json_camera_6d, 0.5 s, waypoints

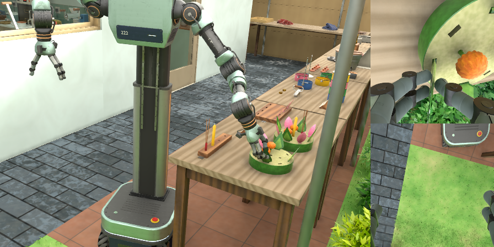R -607 -216 1628, -6 93 37, 97 14 -19, 126, tips 0 -75 146, 12 74 147, -12 74 147. L 336 130 1561, 47 82 33, 49 -56 67, 4, tips 0 12 145, 12 -9 146, -12 -10 147. Base. Camera 763, 6 -93 -37
{"right": {"position": [-0.607, -0.216, 1.628], "rotation": [0.226, -0.349, 0.909, 0.972, 0.139, -0.189], "gripper": 0.126, "thumb": [0.000, -0.075, 0.146], "index": [0.012, 0.074, 0.147], "middle": [-0.012, 0.074, 0.147]}, "left": {"position": [0.336, 0.130, 1.561], "rotation": [-0.730, 0.154, 0.666, 0.492, -0.558, 0.668], "gripper": 0.004, "thumb": [0.000, 0.012, 0.145], "index": [0.012, -0.009, 0.146], "middle": [-0.012, -0.010, 0.147]}, "base": [0.000, 0.000, 0.000]}

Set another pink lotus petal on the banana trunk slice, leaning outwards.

{"right": {"position": [-0.607, -0.216, 1.628], "rotation": [0.226, -0.348, 0.910, 0.972, 0.138, -0.189], "gripper": 0.126, "thumb": [0.000, -0.075, 0.146], "index": [0.012, 0.074, 0.147], "middle": [-0.012, 0.074, 0.147]}, "left": {"position": [0.301, 0.024, 1.518], "rotation": [-0.816, 0.155, 0.556, 0.413, -0.517, 0.750], "gripper": 0.021, "thumb": [0.000, 0.019, 0.145], "index": [0.012, -0.018, 0.146], "middle": [-0.012, -0.019, 0.146]}, "base": [0.000, 0.000, 0.000]}
